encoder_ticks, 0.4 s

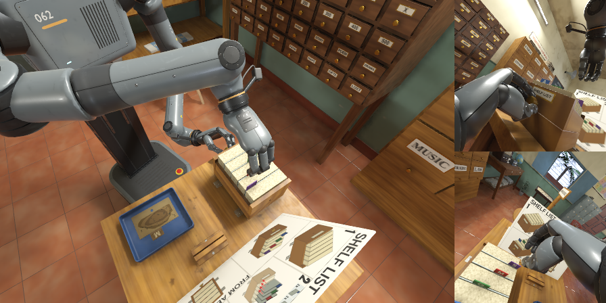R joints 86 25 -68 67 -138 83 -100, 677 46 236, 15 -3 -99, 93 -33 15, 19, tips 17 29 124, 25 64 125, 6 64 125, -14 65 121. L joints -2 21 -49 94 78 71 -6, 525 121 57, 96 -27 -1, -23 -82 -53, 13, tips 16 -33 123, 25 -64 125, 6 -62 125, -13 -56 121. Torso joints 664. Camera 792 -211 661, -35 45 -82, 77 64 2
3026,2328,1269,2814,482,2992,914,19,17,29,124,25,64,125,6,64,125,-14,65,121,2029,2284,1496,3115,2934,2852,1984,13,16,-33,123,25,-64,125,6,-62,125,-13,-56,121,664

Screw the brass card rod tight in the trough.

3026,2328,1269,2814,482,2993,914,19,17,28,124,25,64,125,6,64,125,-14,65,121,2104,2396,1412,2984,2638,2880,1728,0,21,-64,109,23,-43,117,6,-52,120,-14,-56,121,664
